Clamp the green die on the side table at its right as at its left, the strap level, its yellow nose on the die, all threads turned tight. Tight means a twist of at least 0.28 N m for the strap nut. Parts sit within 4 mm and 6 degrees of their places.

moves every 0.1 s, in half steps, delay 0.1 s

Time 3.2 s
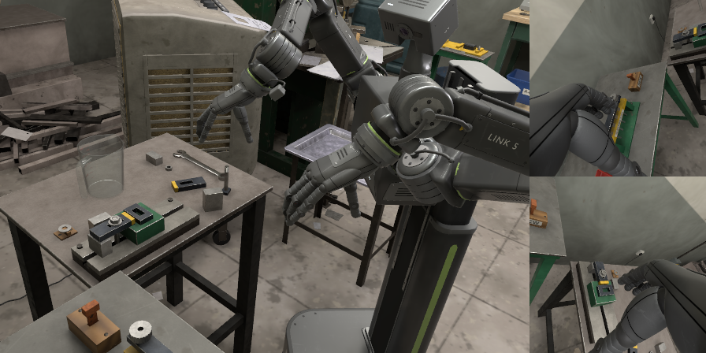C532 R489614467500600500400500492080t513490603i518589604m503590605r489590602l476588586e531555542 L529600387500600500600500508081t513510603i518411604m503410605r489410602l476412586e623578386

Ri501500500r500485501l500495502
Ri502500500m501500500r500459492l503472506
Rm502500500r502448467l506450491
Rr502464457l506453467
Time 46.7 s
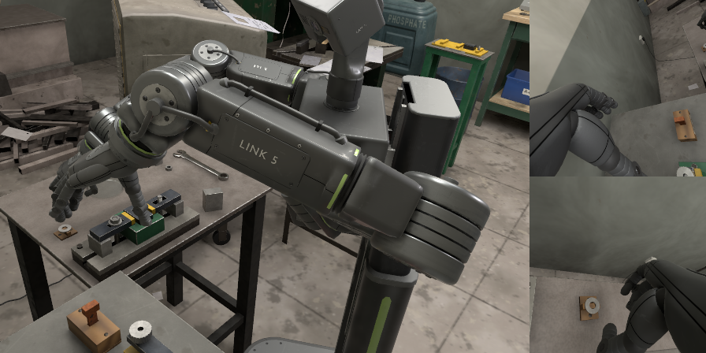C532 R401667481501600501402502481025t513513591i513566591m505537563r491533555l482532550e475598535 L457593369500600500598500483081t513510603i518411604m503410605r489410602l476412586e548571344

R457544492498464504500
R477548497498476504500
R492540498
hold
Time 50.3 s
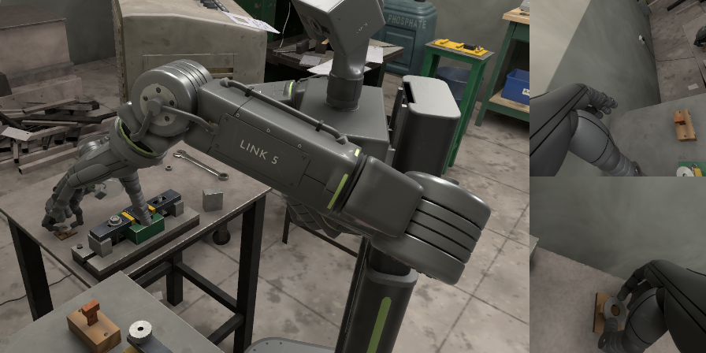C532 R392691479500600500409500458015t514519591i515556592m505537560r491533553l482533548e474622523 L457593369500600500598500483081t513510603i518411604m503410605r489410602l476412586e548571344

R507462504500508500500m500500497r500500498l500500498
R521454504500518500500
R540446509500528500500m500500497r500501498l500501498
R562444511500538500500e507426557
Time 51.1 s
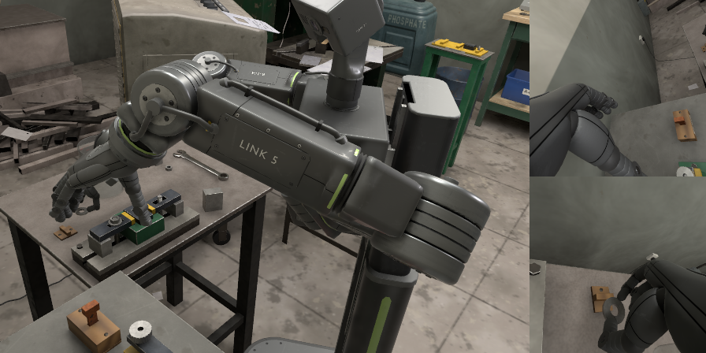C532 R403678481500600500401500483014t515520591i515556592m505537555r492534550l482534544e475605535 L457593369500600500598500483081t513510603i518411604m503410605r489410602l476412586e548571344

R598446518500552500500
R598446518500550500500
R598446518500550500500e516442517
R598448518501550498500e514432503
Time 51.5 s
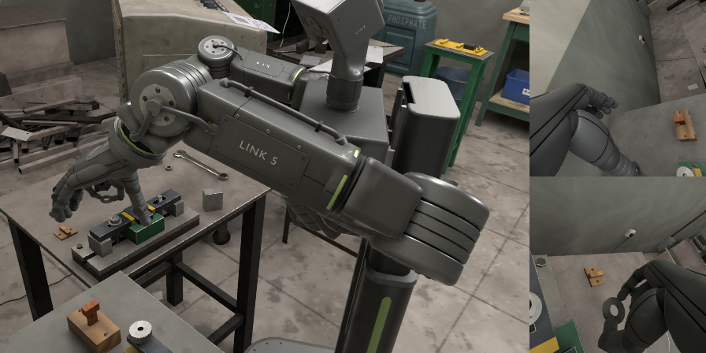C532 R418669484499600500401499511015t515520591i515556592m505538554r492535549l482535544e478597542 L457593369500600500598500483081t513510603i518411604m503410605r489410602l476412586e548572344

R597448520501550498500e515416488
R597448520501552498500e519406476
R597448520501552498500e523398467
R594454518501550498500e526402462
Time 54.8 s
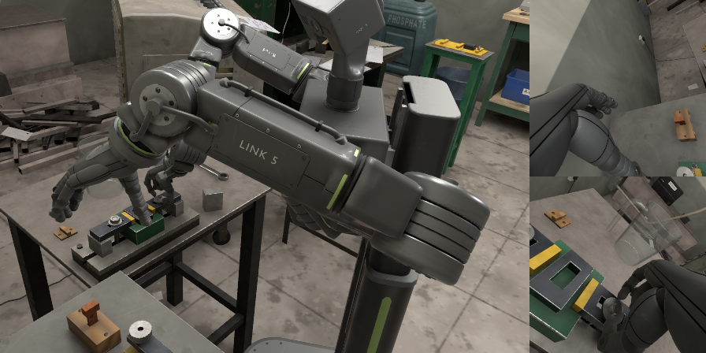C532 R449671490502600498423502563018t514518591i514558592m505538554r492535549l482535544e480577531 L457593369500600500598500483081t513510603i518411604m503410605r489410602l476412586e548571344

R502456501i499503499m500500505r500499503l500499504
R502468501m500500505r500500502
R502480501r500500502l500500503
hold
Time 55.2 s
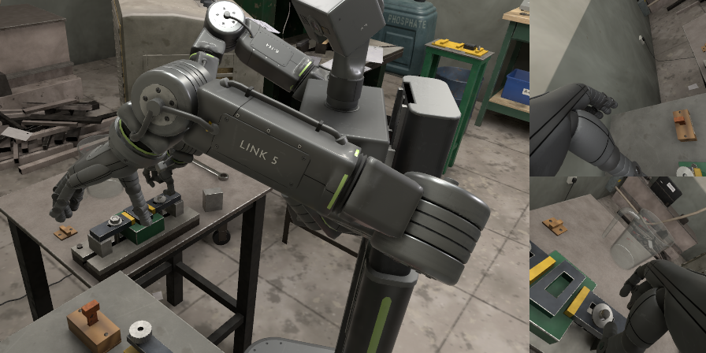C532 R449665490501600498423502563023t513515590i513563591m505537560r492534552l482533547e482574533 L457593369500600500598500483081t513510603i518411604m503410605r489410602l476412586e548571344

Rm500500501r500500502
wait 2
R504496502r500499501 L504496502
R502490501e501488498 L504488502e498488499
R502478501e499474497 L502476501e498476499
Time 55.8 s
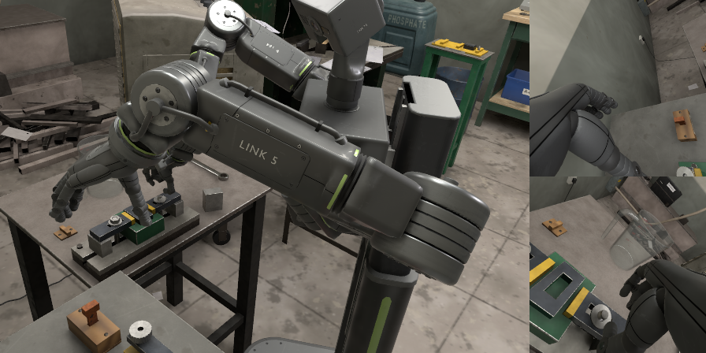C532 R449664489502600498423502563023t513515590i513563591m505537562r492534554l482533550e483573533 L457593369500600500598500483081t513510603i518411604m503410605r489410602l476412586e548571344

R501462503e499460497 L502462501e498462499
R504448502e500450500 L504448502e498450499
R504436502e504440502 L504436502e497442501
R504432502e504438502 L503430504e497440501
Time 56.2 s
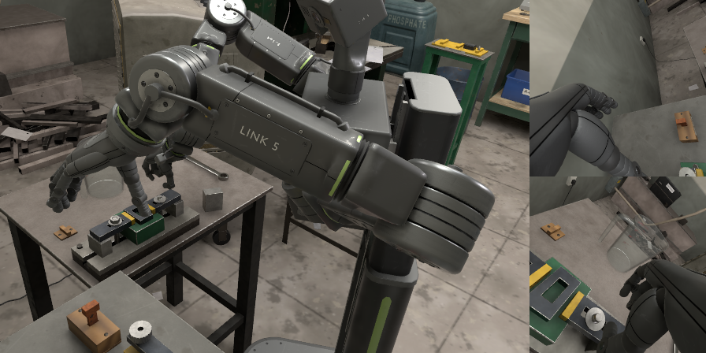C532 R449659490502600498423502563023t513515590i513563591m505537562r492534555l482533550e483568533 L457588369500600500598500483081t513510603i518411604m503410605r489410602l476412586e548567344

R502434501e504440502 L504434502e496442500
R502440501e502442501 L504438502e496444500
R502444501e500446500 L504444502e498446499
R501444503e500446500 L504444502e498444499
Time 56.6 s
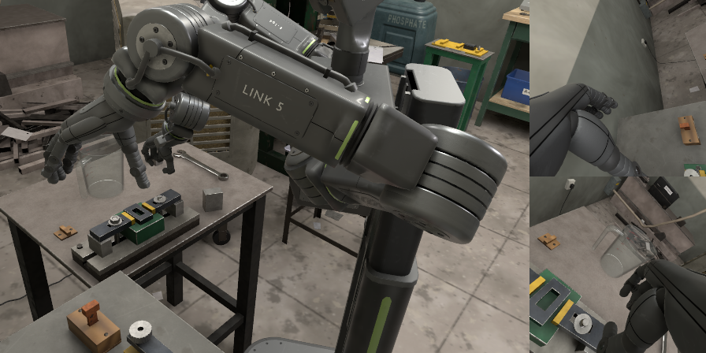C532 R449648489502600498423502563023t513515590i513563591m505537562r492534555l482533550e483558533 L457577369500600500598500483081t513510603i518411604m503410605r489410602l476412586e547557344

R501444503e500444500 L503442504e498444499
R501444503e500446500 L503444504e498444499
R504444502e500444500 L503442504e498444499
R504442502e500444500 L504442502e498444499
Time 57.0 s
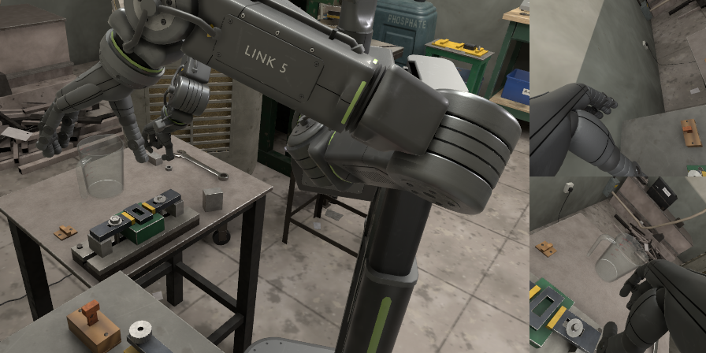C532 R449641490502600498423502563023t513515590i513563591m505537562r492534555l482533550e483549533 L457569369500600500598500483081t513510603i518411604m503410605r489410602l476412586e547548344

R504444502e498444499 L502444501e498444499
R502442501e500444500 L504442502e498442499
R502444501e498444499 L504442502e498442499
R502442501e498444499 L504440502e500442500
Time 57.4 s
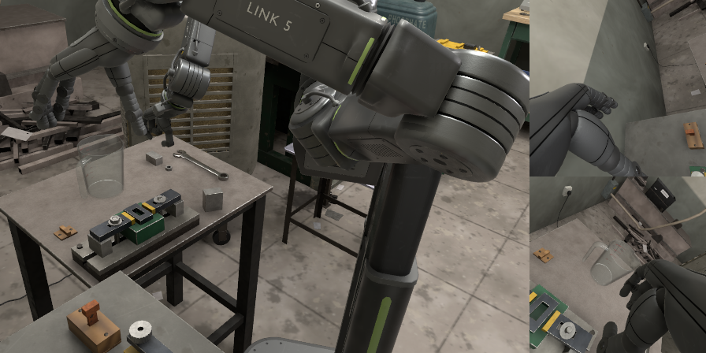C532 R449631490502600498423502563023t513515590i513563591m505537562r492534555l482533550e483540533 L457560369500600500598500483081t513510603i518411604m503410605r489410602l476412586e547540344

R504442502e500442500 L504440502e498442499
R504442502e500444500 L504442502e498442499
R504444502e500444500 L504444502e498442499
R502448501e496446498 L504448502e500444500
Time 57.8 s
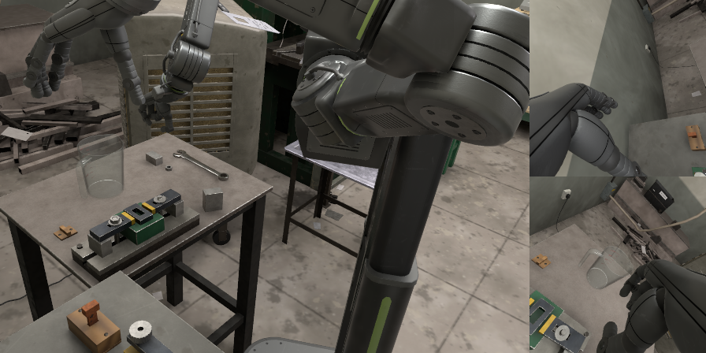C532 R449623489502600498423502563023t513515590i513563591m505537562r492534555l482533550e483531533 L457551369500600500598500483081t513510603i518411604m503410605r489410602l476412586e547530344

R502458501e496454496 L504458502e501450498
R501472503e496468496 L503470504e501464498
hold
hold
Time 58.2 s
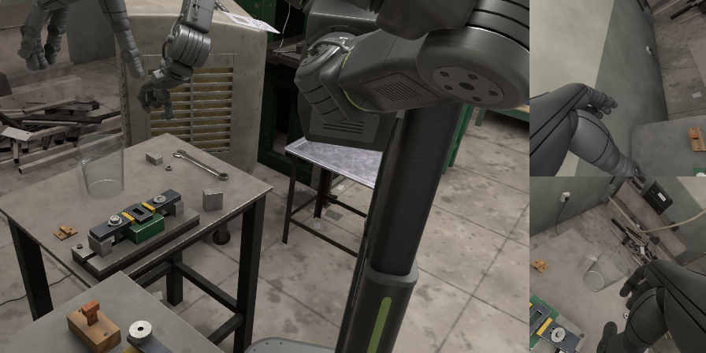C532 R449614489501600498423502563023t513515590i513563591m505537562r492534555l482533550e483524533 L457543369500600500598500483081t513510603i518411604m503410605r489410602l476412586e548522344

R504496502
L504498502
hold
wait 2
Rt500499503i500503504m500500503
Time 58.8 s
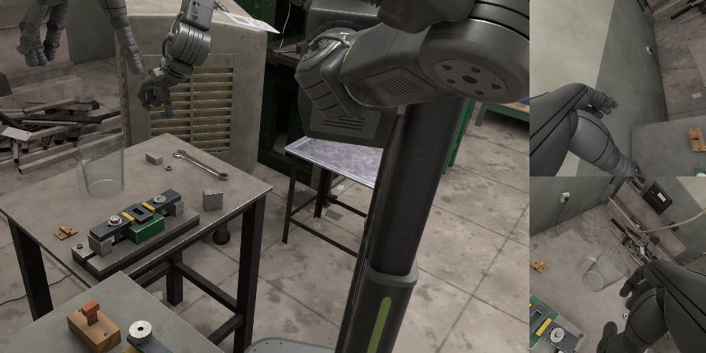C532 R449614490502600498423502563023t513515590i513563591m505537562r492534555l482533550e483523533 L457543369500600500598500483081t513510603i518411604m503410605r489410602l476412586e548521344

Rt501493509i501510511m499503517
Rt502484513i501519513m499518534
Rt501478510i506521508m499539538
Rt500483504i505511502m501543524
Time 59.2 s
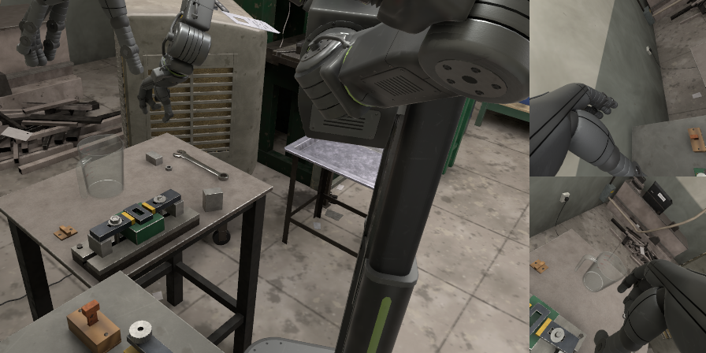C532 R449614490502600498423502563038t514507600i514575603m504540581r492534555l482533550e483523533 L457543369500600500598500483081t513510603i518411604m503410605r489410602l476412586e548521344

Rt498491499i505505499m501535508
Rt498497499m501519501
Rm500509500
Ri500501500
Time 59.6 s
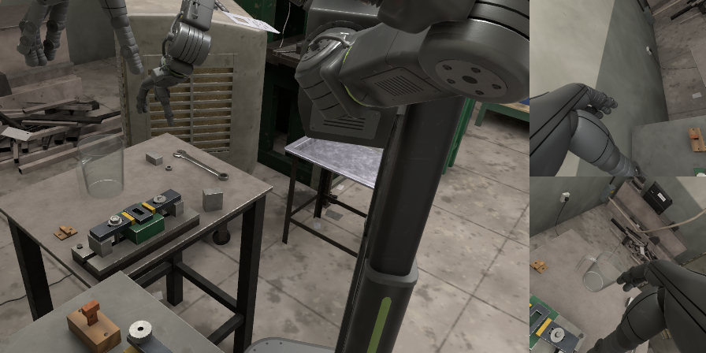C532 R449614490502600498423502563080t513490603i520588604m505588606r492534555l482533550e483523533 L457543369500600500598500483081t513510603i518411604m503410605r489410602l476412586e548521344

Rt500506501i500495501m500498499
R501508512500494500500t500512501i500487501m500492499
R500518522500488500500t500515501i500485501m500489500
R499532542500476500500t500512500i500487500m500488500
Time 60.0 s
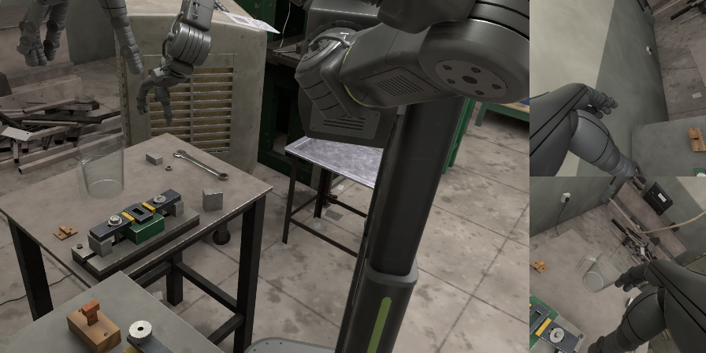C532 R449614490502600498422502562070t513499605i520579605m505584605r492534555l482533550e483523533 L457543369500600500598500483081t513510603i518411604m503410605r489410602l476412586e548521344

R498544557499468502500t500511500i500488500m500488500
R496556570499460502500i500495500m500488500e514542583
R496562579497454501500t500507500i500495500m500489500e523564606
R494566582499452502500i500499500m501500500e535582623
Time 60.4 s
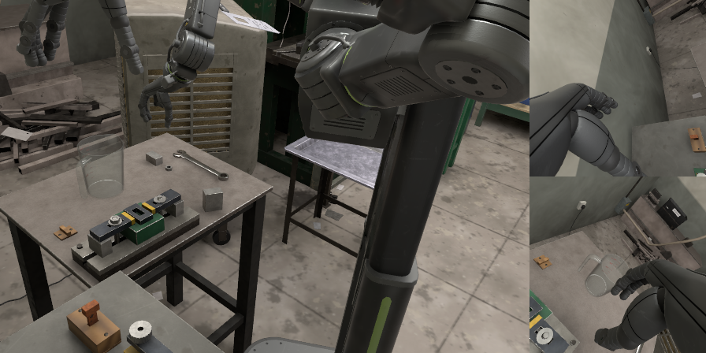C532 R447621499502600498412502548044t513511605i520567605m505569605r492534555l482533550e484526541 L457543369500600500598500483081t513510603i518411604m503410605r489410602l476412586e548521344

R495568585499450502500t500508499i500495500m500500499r500500498l500500499e547590624
R495570585499450502500t500502500i500498500m500497500r500500501l500500501e559592619
R497570586499450502500t500502500i500498500m500496500r500501500l501500500e569590608
R497570586501450503500t500498500m500499500r500500501l500500501e576586599
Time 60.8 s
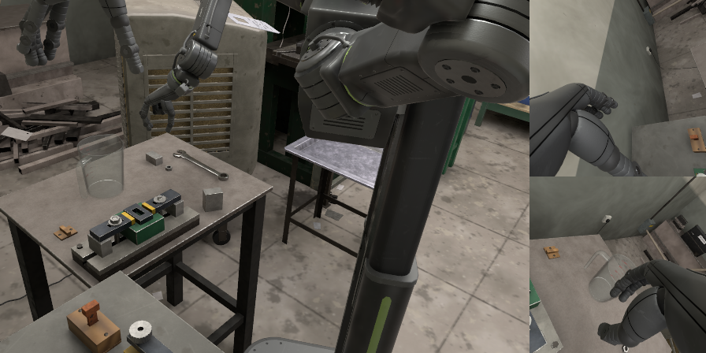C532 R446632512502600498402502522035t513517604i520563605m505566605r492533555l482533550e490539560 L457543369500600500598500483081t513510603i518411604m503410605r489410602l476412586e548522344

R496568588501450503500m500499500e577578583
R496568588501450503500e576570572
R496568588499450502500e566560556 L502498501
R494568587499450502500e554552539
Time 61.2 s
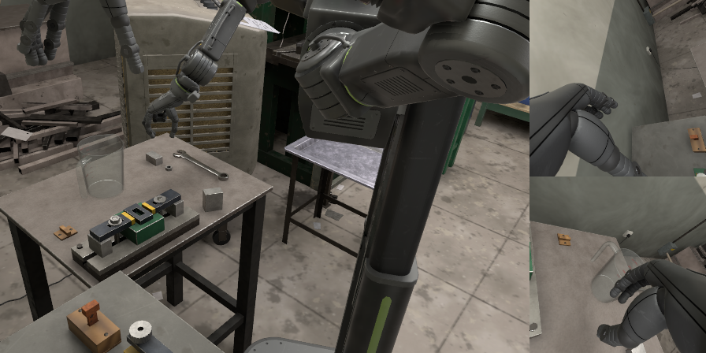C532 R445642523502600499400502498036t513515604i520563605m505564605r492534555l482533550e502552574 L457543369500600500598500483081t513510603i518411604m503410605r489410602l476412586e548522344

R494570587501450503500e532538521
R493568586501450503500e510520507
R493568584501450503500e485508490 Le499498502
R492566583500450504500
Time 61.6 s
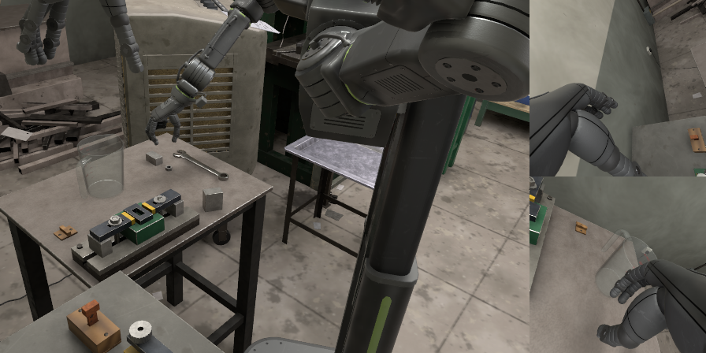C532 R444655539502600499406502467036t513515604i520563605m505564605r492534556l482533550e508558579 L457543370500600500598500483081t513510603i518411604m503410605r489410602l476412586e548521344

R490564582500450504500e469526478
R492566583501450503500e479548480
R496566583500450500500e487572482
R501564579501452498500e494584481
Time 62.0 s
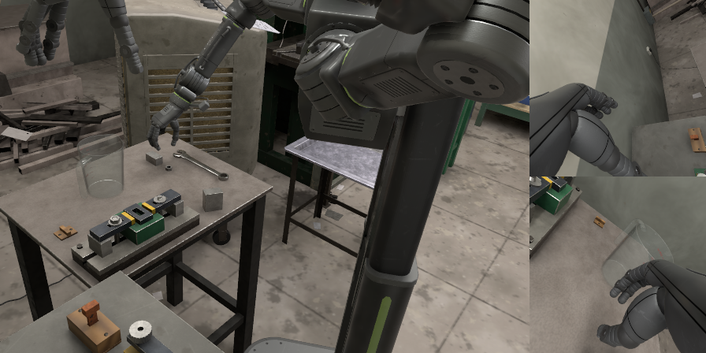C532 R442666552499600499418499442036t513515604i520563605m505564605r492534556l482533550e504562576 L457543369500600500598500483081t513510603i518411604m503410605r489410602l476412586e548522344

R502560571501458498500e500588478
R503554551502470501500e500584478
R503548529502482501500e502570479
R503534513
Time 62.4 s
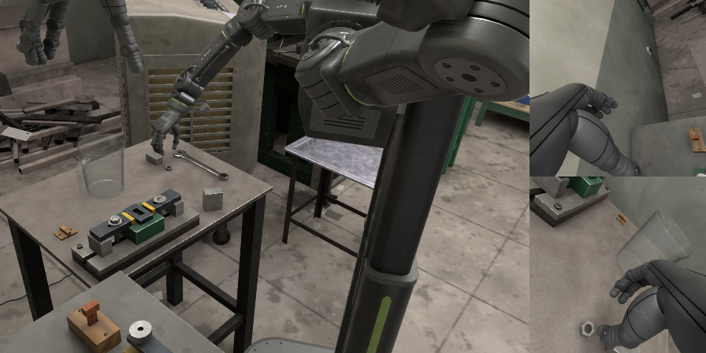C532 R441675562500600499433500426036t513515604i520563605m505564605r492534556l482533550e503575573 L457543370500600500598500483081t513510603i518411604m503410605r489410602l476412586e548521344

hold
R502506501
hold
hold
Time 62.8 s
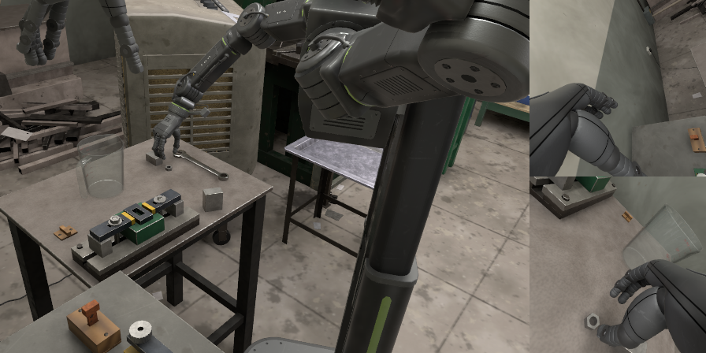C532 R442679563500600500435500424036t513515604i520563605m505564605r492534556l482533550e504581571 L457543369500600500598500483081t513510603i518411604m503410605r489410602l476412586e548522344

hold
R503512499500502500500t500504500i500496500m500496500
R503526499500506500500i500498500m500498500r500500499l501500499e504532488
R503540499500508500500t500501500i500498500r499500500l501500500
R504546502500508500500t500501500i500499500m500499500r499500500
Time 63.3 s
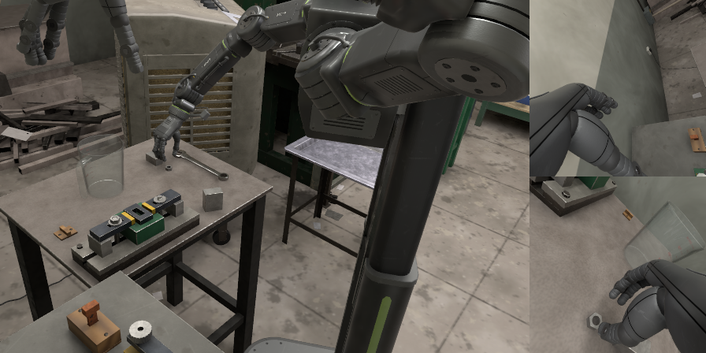C532 R441681563500600500434500425030t513518604i520561605m505561605r492534555l482533550e504583570 L457543369500600500598500483081t513510603i518411604m503410605r489410602l476412586e548521344

R504544502t500505499i500496499m500497499r500500499l500500499
R502538501t500501500i500499500m500499500r501500500l500500501
R502530501t500505500i500497500m500498500r500500499l500500499
R503522499t500498501i500501501m500500501r500500501l500500501
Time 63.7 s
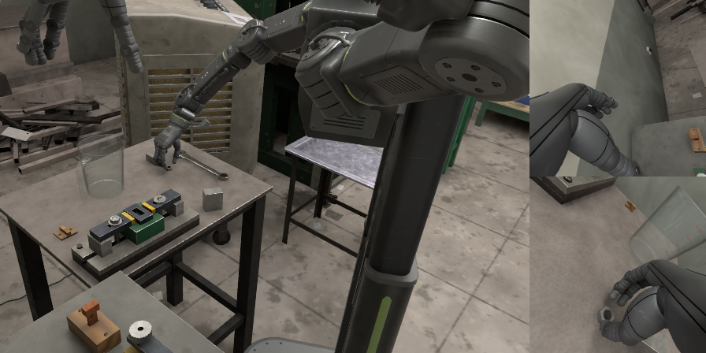C532 R442688563500600500432500427026t513520604i520559605m505560605r492533555l482533550e504590566 L457543370500600500598500483081t513510603i518411604m503410605r489410602l476412586e548521344

R503514499i500501500
hold
hold
hold
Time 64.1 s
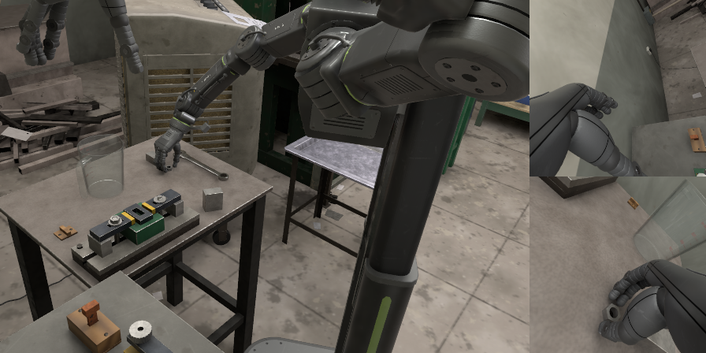C532 R442691563500600500432500427027t513519605i520559605m505560605r492533556l482533550e503594563 L457543369500600500598500483081t513510603i518411604m503410605r489410602l476412586e548521344

hold
Rt500506500i500495500m500494500
hold
Rt500506500i500495500m500494500
Rt500505500i500495500m500494500
Rt499500499i500495500m500499499
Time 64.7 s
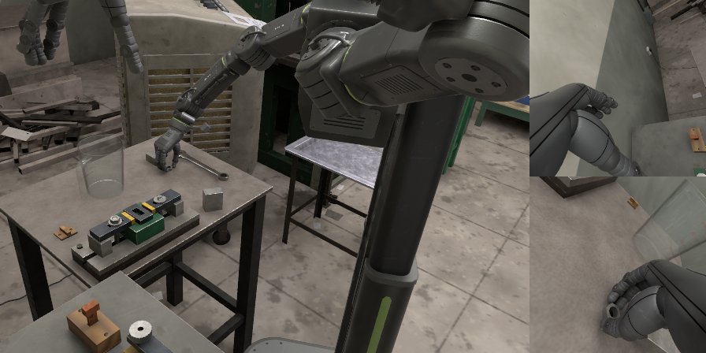C532 R442691563500600500432500427018t513524605i520554605m505554606r492533556l482533550e503594563 L457543369500600500598500483081t513510603i518411604m503410605r489410602l476412586e548521344

Ri500495500m500500499
Rt500506499i500499500m500497499
Rt501512498i499499499m500494499r500501498l500500498
Rt501511498m500495499r500500497l501500498
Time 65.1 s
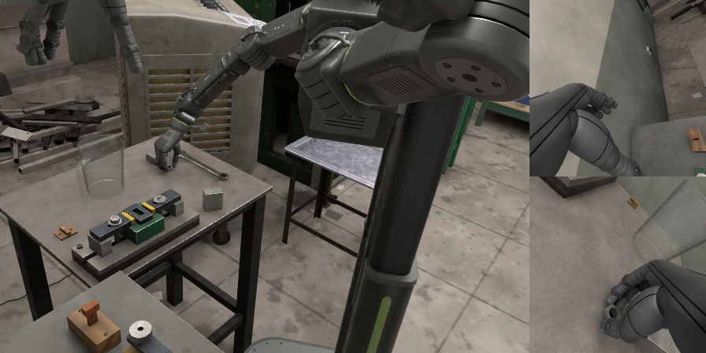C532 R442691563500600500432500427016t512523605i520551606m505553605r492533556l482533550e503594563 L457543369500600500598500483081t513510603i518411604m503410605r489410602l476412586e548521344

Rt501508498i499498499m500495498l501500498
R502494501t500506498m500494497r500500498l501500498
R502486501r500500498l500500498
R500476500500498500500m500494498r500500498l500500498
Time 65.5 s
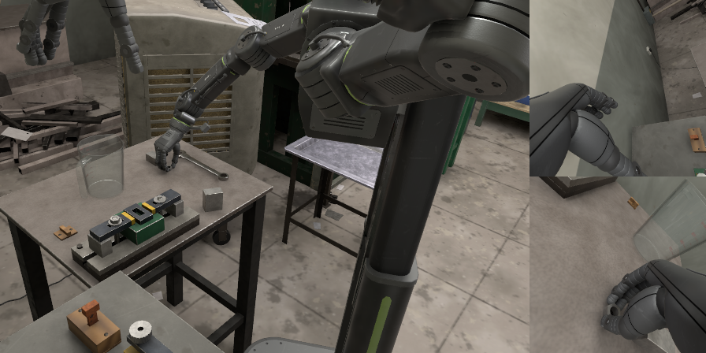C532 R442691563500600500432500427013t514526605i520551605m505553606r492534553l483533548e503594563 L457543369500600500598500483081t513510603i518411604m503410605r489410602l476412586e548521344

R501468498500492500500
R503462490500482500500
R505456480500472500500t499507498r500501499l500501499
R506456465500464500500
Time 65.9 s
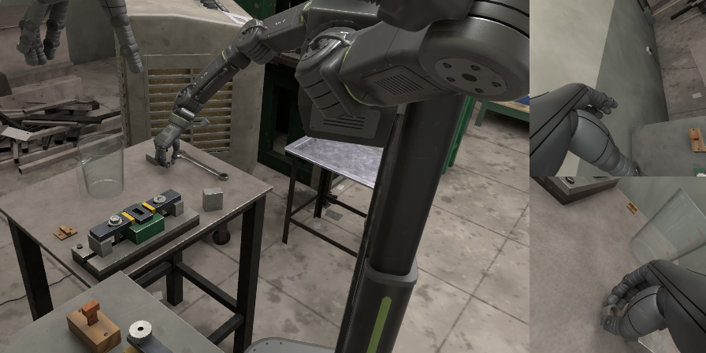C532 R442686563500600500434500425013t514526604i520551605m506552606r492533551l482533546e503589566 L457543370500600500598500483081t513510603i518411604m503410605r489410602l476412586e548521344

R507458450500456500500
R508462439500452500500t499508498r500501499l500501499
R509464433498450499500
R510466431498450499500t498507498
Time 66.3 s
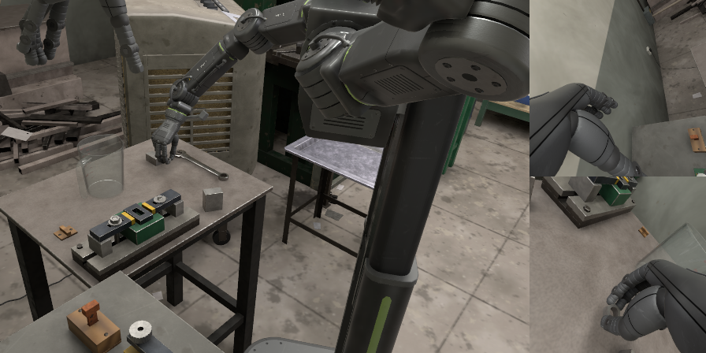C532 R442680556500600500452500412013t514526604i520551605m506553606r492535550l482534545e502583568 L457543370500600500598500483081t513510603i518411604m503410605r489410602l476412586e548521344

R510466431498450499500e480478490
R508468430500450500500t499508498m499494497r499500499
R508466430500450500500t499507499i500499500
R508466430500450500500e475486483
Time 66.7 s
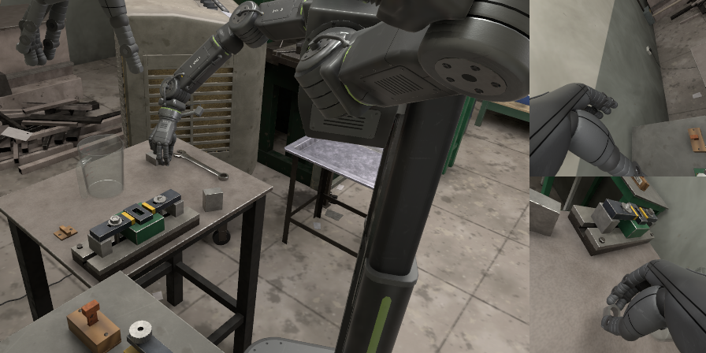C532 R444675545500600500478500402013t513526604i520551605m505553606r492535549l482535545e498579567 L457543369500600500598500483081t513510603i518411604m503410605r489410602l476412586e548521344

R508466430500450500500e476488481
R508466430500448500500t499507498m500495498
R509466433500450500500
R508468430500448500500
